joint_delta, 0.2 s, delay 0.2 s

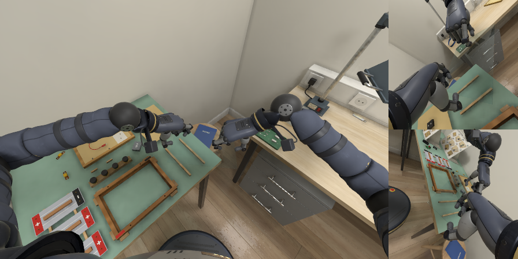R joints 44 40 -48 110 90 -75 -45, 427 -75 158, -1 12 -99, -13 98 12, 26, tips 19 18 106, 16 76 108, 6 44 75, -10 40 66, -21 39 59. L joints 53 54 -67 126 57 -53 17, 449 99 159, 7 -9 -99, -61 78 -12, 26, tips 17 -18 106, 16 -75 107, 6 -43 74, -10 -40 66, -21 -39 60. Torso joints 756. Base. Camera 125 8 641, 62 6 -79, 10 -99 0

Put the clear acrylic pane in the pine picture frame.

R491495494494493510491485t497502497i500500500m500500500r500500500l500500500 L489491493494478509509497t504498498i500500500m500500500r500500500l499500500 T541 B500500500
